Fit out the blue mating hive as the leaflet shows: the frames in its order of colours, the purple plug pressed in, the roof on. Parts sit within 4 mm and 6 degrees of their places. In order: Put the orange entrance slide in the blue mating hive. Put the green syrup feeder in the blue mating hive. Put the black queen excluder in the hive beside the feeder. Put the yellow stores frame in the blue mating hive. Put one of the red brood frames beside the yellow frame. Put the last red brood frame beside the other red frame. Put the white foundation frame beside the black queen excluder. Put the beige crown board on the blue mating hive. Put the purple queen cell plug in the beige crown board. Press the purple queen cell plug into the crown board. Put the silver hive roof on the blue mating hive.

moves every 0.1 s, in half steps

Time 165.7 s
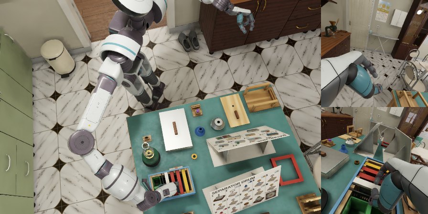C567 R489887288497597526599499517004t525540633i527575636m509555579e390780327 L623832524530572437409502459006t529464654i530419655m507457595e517815640

R501510497
R500504500
hold
R500500500502500499500
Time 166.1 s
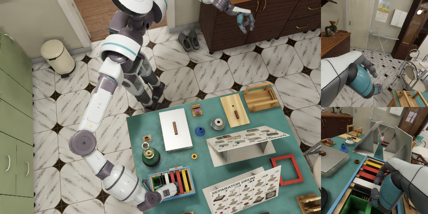C567 R489889287496596526599500517004t525540633i527575636m509555579e391780326 L623832524530572437409502459006t529464654i530419655m507457595e517815640

R500500500
hold
hold
Rt501505498i501495498
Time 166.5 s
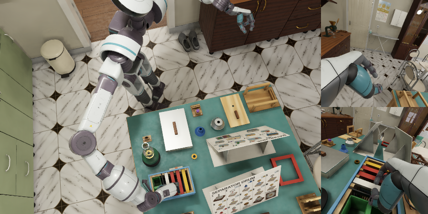C567 R489889287496596527599499517004t525540633i527575636m509555579e391780326 L623832523530572437409502459006t529464654i530419655m507457595e517815640

Rt499500500i500499500
Rt500499500i500501500
hold
Rt500498500i500502500
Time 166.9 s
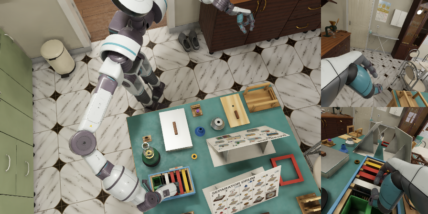C567 R489889288496596527599499517005t525540633i527576636m509555579e391780326 L623832524530572437409502459006t529464654i530419655m507457595e517815640

Rt500498500i500502500
Rt500495500i499504500
Rt500495500
Rt500495500i500502500
